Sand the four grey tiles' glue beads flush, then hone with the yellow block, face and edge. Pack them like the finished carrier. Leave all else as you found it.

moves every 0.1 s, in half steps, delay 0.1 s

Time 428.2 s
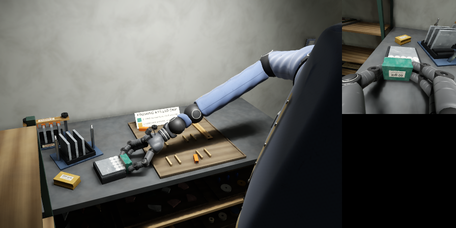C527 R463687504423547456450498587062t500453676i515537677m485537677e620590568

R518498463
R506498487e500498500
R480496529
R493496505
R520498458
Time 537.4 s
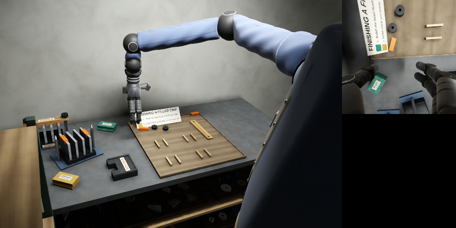C527 R466669573500600500510500401086t500440677i515549678m485548678e573553568

R548540535500560500500t500509500i500488500m500488500e528518510
R523542515500524500500t500509500i500488500m500488500e502508502
R504528501500506500500t500511500i500488500m500487500e488504500
R502514498t500512500i500494500m500494500
Rt500512500i500494500m500494500
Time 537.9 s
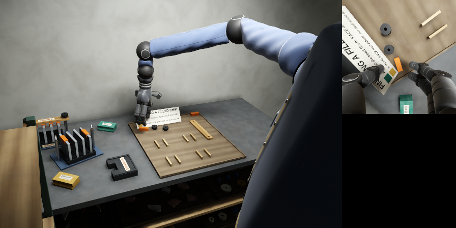C527 R475679580500600499472499404054t500454677i515531678m485531678e577556569

R502496498t500513500i500496500
Ri500499500m500499500
R502496498t500508497i500492498m500493498
Rt500504500i500498500m500499500
Rt500508498i500494499m500494499
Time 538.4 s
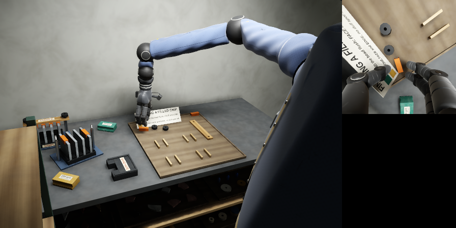C527 R475680581500600500473499404031t500471676i515524677m485524677e577555569

Rt500515496i500490497m500490497
Rt500501500i500502500m500502500
R503508495502502500500t500496502i500505501
R507526493502504500500
R509534493
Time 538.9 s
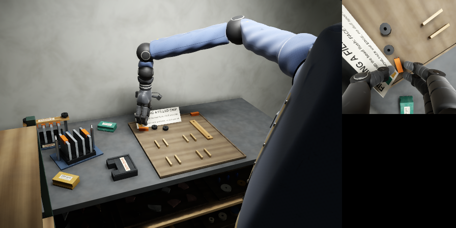C527 R476681580500600500472500404027t500475676i515524677m485524677e577557569

R506530497500502500500
R502522498
R501516496
R501512496
hold
